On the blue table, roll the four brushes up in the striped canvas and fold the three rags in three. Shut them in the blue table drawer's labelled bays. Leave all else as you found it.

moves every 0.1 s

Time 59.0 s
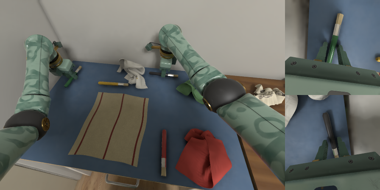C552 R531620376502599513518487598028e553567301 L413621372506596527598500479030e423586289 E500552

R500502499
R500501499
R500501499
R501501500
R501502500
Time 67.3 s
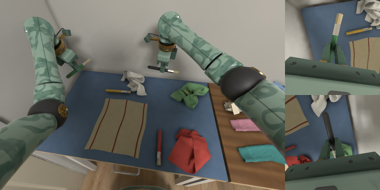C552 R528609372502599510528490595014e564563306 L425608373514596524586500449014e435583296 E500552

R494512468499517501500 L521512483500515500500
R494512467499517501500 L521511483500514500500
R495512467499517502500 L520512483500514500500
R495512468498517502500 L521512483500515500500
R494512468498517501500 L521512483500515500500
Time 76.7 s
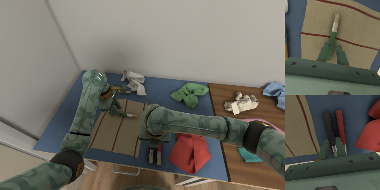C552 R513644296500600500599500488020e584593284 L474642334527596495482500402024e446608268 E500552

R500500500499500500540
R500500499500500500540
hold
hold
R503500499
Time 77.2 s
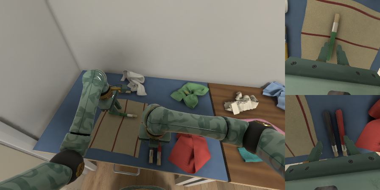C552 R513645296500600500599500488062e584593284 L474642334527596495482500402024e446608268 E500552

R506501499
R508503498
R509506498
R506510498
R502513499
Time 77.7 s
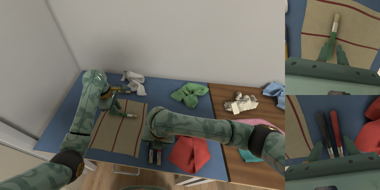C552 R517648295500600500599500488062e587594281 L474642334527596495482500402024e446608268 E500552

R500512500
R500508500
R500504499
hold
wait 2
R500499500500500500497
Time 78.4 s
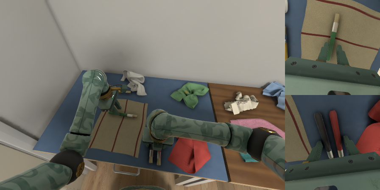C552 R517651295500600500599500488062e587596279 L474642334527596495482500402024e446608268 E500552

hold
hold
R500500500500500500497
hold
R500500499500500500497
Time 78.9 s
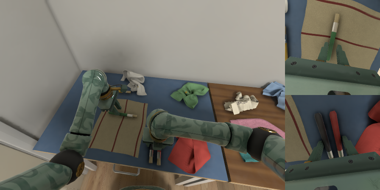C552 R517651295500600500599500488056e587596279 L474642334527596495482500402024e446608268 E500552

hold
R500500500500500500497
hold
R500499500500500500497
hold
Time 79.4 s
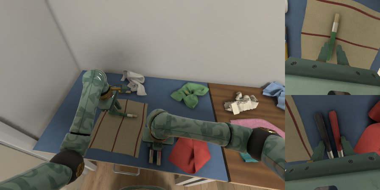C552 R517651295500600499599500488047e587596279 L474642334527596495482500402024e446608268 E500552

R500500499500500500497
hold
R500500500500500500497
R500499500
R500499500500500500497
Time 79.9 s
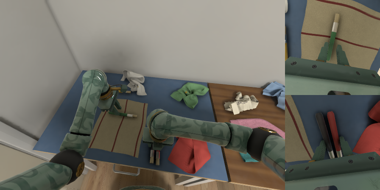C552 R517651295500600499599500488041e587596279 L474642334527596495482500402024e446608268 E500552

hold
R500500500500500500497
hold
R500500499500500500497
hold
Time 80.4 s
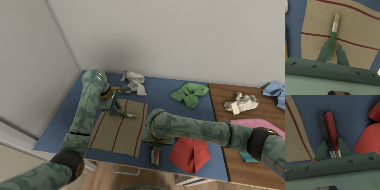C552 R517651295500600499599500488032e587596279 L474642334527596495482500402024e446608268 E500552

R500499499500500500497
R500499500
R500499500500500500497
hold
hold
hold
hold
hold
hold
hold
hold
hold
hold
hold
R500500500
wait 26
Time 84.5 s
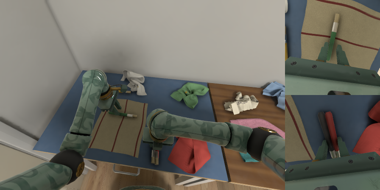C552 R517651295500600499599500488029e587596279 L474642334527596495482500402024e446608268 E500552

R500494500 L498495504500499500508
R500488500501499500500 L496490509
R501482501501497499500 L494484516500499500500
R502479501500496499500 L492480520500498500500
R501477502500496500500 L491479521
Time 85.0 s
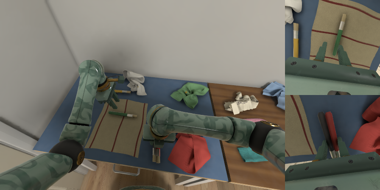C552 R517643296500600500600500493029e587592283 L471635341527596495485500401032e446605274 E500552

R501478502500496500500e502491509 L492481520501499500500
R502480503500494500500e501491508 L493483518501498500500e490487518
R503482506500491500500e502490508 L494487517e489487517
R504483509500487500500e503489508 L494490517500499500500
R505483511500485499500e503489508 L495492517
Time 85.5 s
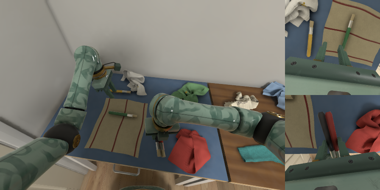C552 R519633299500600500600500510029e589587287 L467627351527596496487500401032e443597284 E500552

R505485512500484499500 L495494516
R505487512499484500500 L496496515
R505487513499484500500 L496497514500499500500
R506487513500484500500 L497496513
R505487512501484500500 L496496513501499500500
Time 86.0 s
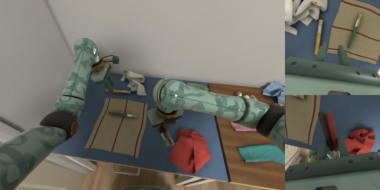C552 R522626306500600500592500539029e590582290 L465626359527596496488499401032e441590291 E500552

R505487512500484500500 L496496514
R505487512500484500500 L496497514
R505487512500485500500 L496497513500499500500
R504489509500487500500e500497502 L497497511
R503492507500491500500 L498497508
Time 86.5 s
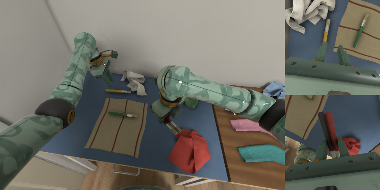C552 R524620312500600500578500562029e592578292 L463624366527596496489499401032e440583296 E500552

R501496503500495500500
hold
hold
L500500500
R500505500e505487509 L500505500e499506501
R500514500e509480518 L500514500e497517501
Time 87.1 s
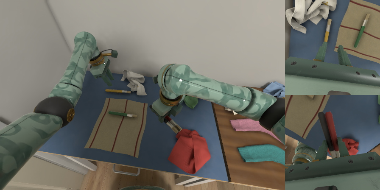C552 R524619313500600500577500564029e592576294 L463624367527596497489500401032e440582297 E500552

R501522500500501499500e508484519 L500523500e496526501
R501526500e505492517 L500527500e495528502
R501525500499500500500e503497514 L500525500e494527502
R501520499e503500512 L499520499e494526502
R501517499500500500500e502499512 L500516500e493525503
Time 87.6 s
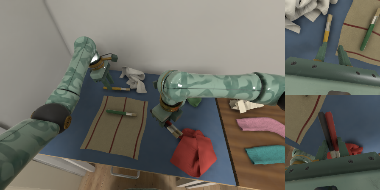C552 R524622308500600499577500564029e595561298 L463627362527596497489500401032e437586293 E500552

R501513500e501496513 L500512499e489524504
Re500491511 Le488515504
L500499500
R500498498
hold
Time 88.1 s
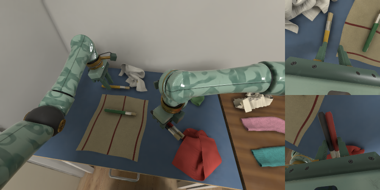C552 R524619306500600500577500564029e595552299 L463623360527596497489500401032e433586292 E500552

hold
L502504512
R500500500 L503506523500500499500
L502503518
L500501507
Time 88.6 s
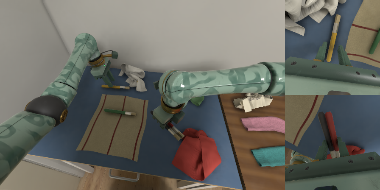C552 R524619306500600500577500564029e595552299 L464625366528596496489499401032e436579297 E500552

hold
hold
hold
hold
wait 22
L501502499
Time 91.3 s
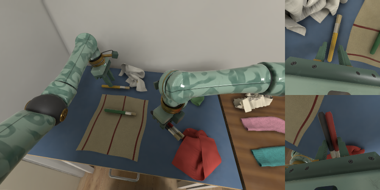C552 R524619306500600500577500564029e595552299 L464626367528596497489500401032e436579297 E500552

L501505498
L501509498
L501511498
L501510498
L501507498
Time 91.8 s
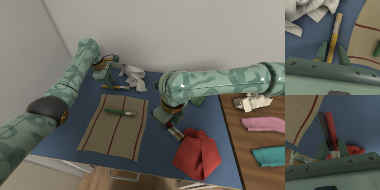C552 R524619306500600500577500564029e595552299 L464630366528596497489500401032e437580296 E500552

L501503499501500501500
hold
L500500500500500500500
hold
hold
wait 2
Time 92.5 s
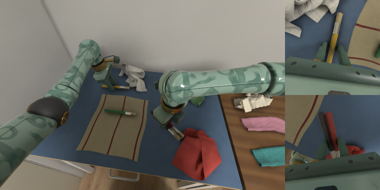C552 R524619306500600500577500564029e595552299 L465631366527596497489500401032e437581296 E500552

L500501499
L500502499
L499502499
L499502500
L500502500
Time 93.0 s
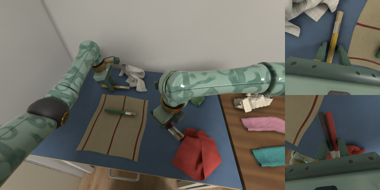C552 R524619306500600500577500564029e595552299 L464633366527596497489500401032e437581296 E500552

L501502499
L500502499
L500499499
hold
hold
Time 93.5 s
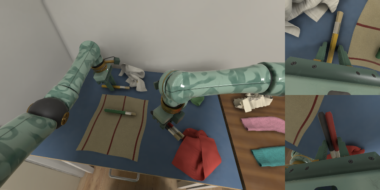C552 R524619306500600500577500564029e595553299 L464633366527596497489500401032e437581296 E500552

hold
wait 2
L500499500500500500497
hold
L500499499500500500497
L500499499
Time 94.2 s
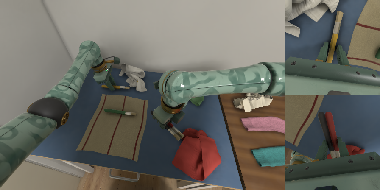C552 R524619306500600500577500564029e595552299 L465633366527596497489500401026e437581296 E500552

L500499500500500500497
L500499500
L500499499500500500497
L500500499
L500500500500500500497
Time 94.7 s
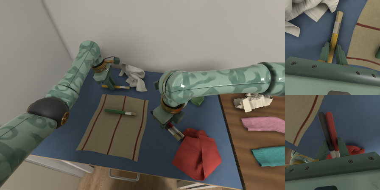C552 R524619306500600500577500564029e595552299 L464633366527596497489500401020e437581296 E500552

hold
L500499499500500500497
L500499499
L500499499500500500497
L500499500
hold
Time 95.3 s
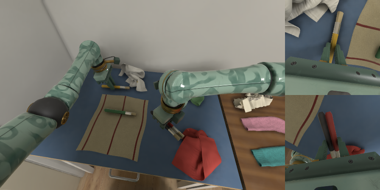C552 R524619306500600500577500564029e595552299 L465633366527596497489500401015e437581296 E500552

L500499500500500500497
hold
hold
L500500499
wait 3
L499491498
L498483495
L498478489501500500500
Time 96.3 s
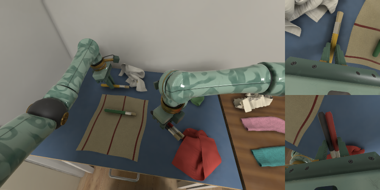C552 R524619306500600500577500564029e595552299 L464629365527596497489500401015e436582295 E500552

L501479481501501500500
L504486472500502500500
L507494465
L509498461499502500500
L510499460e478517479
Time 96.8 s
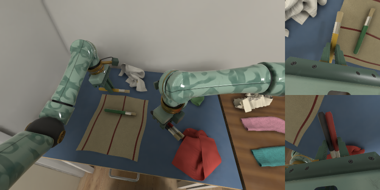C552 R524619306500600500577500564029e595552299 L467623350527596498487501401015e432593285 E500552

L510500460499502500500e468509483
L510501459499502500500e470506484
L511501459499502500500
L511501460499502499500
L510507463499502499500
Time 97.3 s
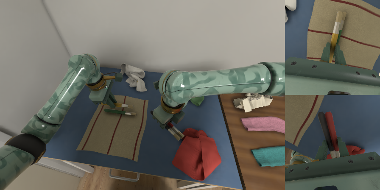C552 R524619306500600500577500564029e595553299 L472623329527596497484502401015e418598276 E500552

L507513469e497513480
L505517478
L503516487
L502510494499500500500
hold
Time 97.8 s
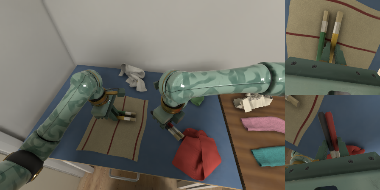C552 R524619306500600500577500564029e595552299 L474630319528596496483501401015e418604267 E500552

hold
hold
hold
hold
hold
hold
hold
hold
L500500499
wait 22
L500501501
L500503501500501501500
hold
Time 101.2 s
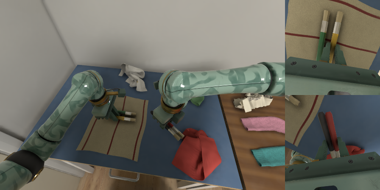C552 R524619306500600500577500564029e595552299 L474631319527596495483500402015e419604267 E500552

L500500500
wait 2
L500500500
L500501500
L500502499
L499502499
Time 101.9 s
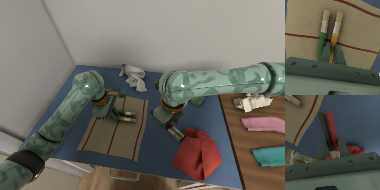C552 R524619306500600500577500564029e595552299 L474632319527596495482500402015e419604267 E500552

L499502500
L500502500500499500500
L500503499
L500499499500500500500
hold
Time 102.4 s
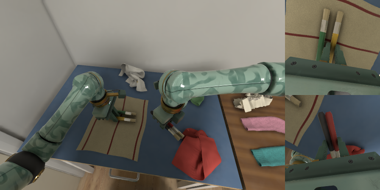C552 R524619306500600500577500564029e595553299 L474633319527596496483500401015e419605267 E500552

hold
hold
hold
hold
L500500500500500500506
hold
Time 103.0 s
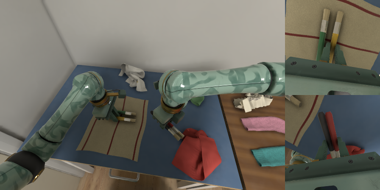C552 R524619306500600500577500564029e595552299 L474633319527596495483500402016e419605267 E500552

hold
hold
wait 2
L499497499
L499494499
L498490500
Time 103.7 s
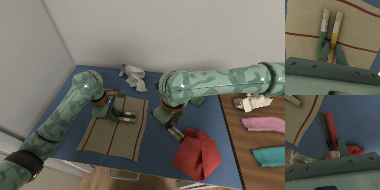C552 R524619306500600500577500564029e595552299 L474631319527596495483500402021e418604267 E500552

L497488500
L497489500
L498493500
L499496500
hold
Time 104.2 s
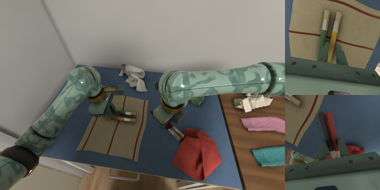C552 R524619306500600500577500564029e595552299 L473627319527596495483500402021e415601270 E500552

hold
hold
L500500500500500499540
L500500500500500499540
L500499499500500500533
hold
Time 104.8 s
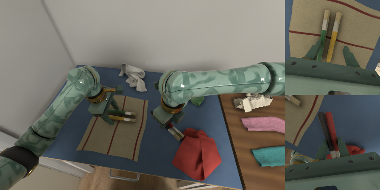C552 R524619306500600500577500564029e595552299 L473627319528596495483500402065e415602270 E500552

L501499501
L501500503
L501500505
L502501507
L503502508
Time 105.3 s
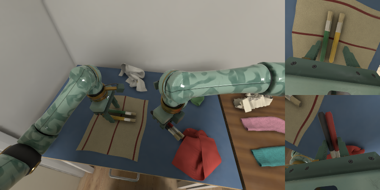C552 R524619306500600500577500564029e595552299 L474628322527596495483500402065e417601271 E500552

L503503506e509503501
L502505503500499500500e509505498
L503508500
L502509499
L502507499
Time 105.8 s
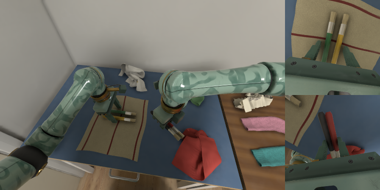C552 R524619306500600500577500564029e595552299 L475631323527596495483500401065e421603270 E500552

L502504500
hold
hold
hold
L499500499500500500497
hold
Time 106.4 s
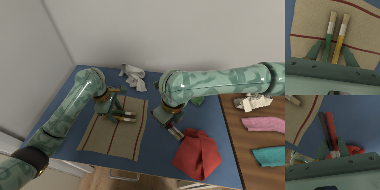C552 R524619306500600500577500564029e595552299 L475632323527596495483500401062e421604269 E500552

hold
L500499500500500500497
hold
L500499499500500500497
hold
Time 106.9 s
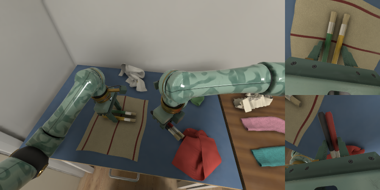C552 R524619306500600500577500564029e595552299 L475632323527596495483500401056e421604270 E500552

L500500499500500500497
hold
L501500500500500500497
hold
L500499500500500500497
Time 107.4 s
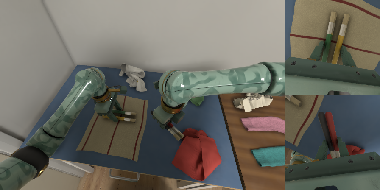C552 R524619306500600500577500564029e595552299 L475632323527596495483500401047e421604270 E500552

hold
L500499500500500500497
hold
L500500499500500500497
hold
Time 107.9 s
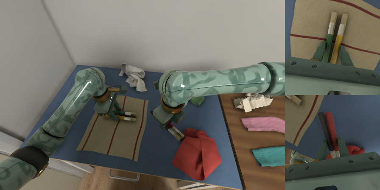C552 R524619306500600500577500564029e595552299 L475632323527596495483500401041e421604270 E500552

L500499499500500500497
L500499500
L500500500500500500497
hold
L500499499500500499497
